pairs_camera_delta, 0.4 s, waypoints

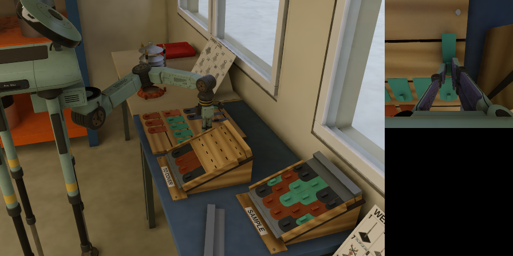R 63 17 1760, 1 87 50, 27 48 -84, 11. Base. Camera 942, 0 -86 -50

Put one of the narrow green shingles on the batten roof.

position x=-16 y=-51 z=-56 rotation rx=+1.5 ry=+1.8 rz=-3.2 grip=-11
